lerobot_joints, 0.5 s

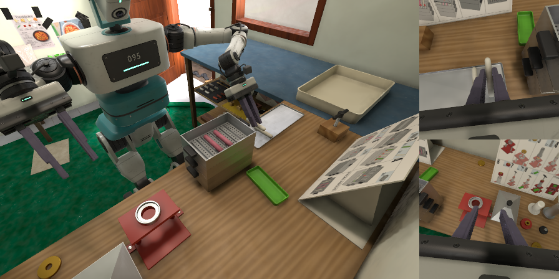R joints 62 72 -22 131 -100 97 42, 450 -316 271, 66 7 -74, 10 -99 0, 52. L joints 78 69 -83 129 -130 70 63, 508 262 85, 63 -4 -77, -6 -100 0, 16. Torso joints 267. Base. Camera 858 -307 600, -54 49 -68, 69 72 -3
{"right_j1.pos": 62.4, "right_j2.pos": 72.5, "right_j3.pos": -22.1, "right_j4.pos": 131.0, "right_j5.pos": -100.0, "right_j6.pos": 97.3, "right_j7.pos": 42.4, "right_grip.pos": 40, "left_j1.pos": 78.3, "left_j2.pos": 68.8, "left_j3.pos": -82.6, "left_j4.pos": 129.3, "left_j5.pos": -129.9, "left_j6.pos": 69.5, "left_j7.pos": 63.1, "left_grip.pos": 12, "t1.pos": 267.2, "forward.pos": 0.0, "left.pos": 0.0, "turn_left.pos": 0.0}

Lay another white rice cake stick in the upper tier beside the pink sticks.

{"right_j1.pos": 61.9, "right_j2.pos": 72.5, "right_j3.pos": -21.8, "right_j4.pos": 131.1, "right_j5.pos": -100.1, "right_j6.pos": 97.2, "right_j7.pos": 42.4, "right_grip.pos": 40, "left_j1.pos": 91.9, "left_j2.pos": 56.5, "left_j3.pos": -75.3, "left_j4.pos": 127.7, "left_j5.pos": -115.1, "left_j6.pos": 86.1, "left_j7.pos": 65.3, "left_grip.pos": 12, "t1.pos": 268.1, "forward.pos": 0.0, "left.pos": 0.0, "turn_left.pos": 0.0}
